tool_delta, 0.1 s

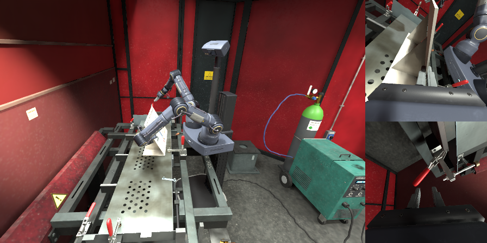R -289 571 1865, -65 75 10, -31 -14 -94, 30. L -190 615 1073, 20 41 89, 87 -49 4, 3. Base. Camera 836, 2 41 91, 100 -5 0

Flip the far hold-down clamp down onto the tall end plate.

R517458532501495488500 L500500500500500500497 B500500500
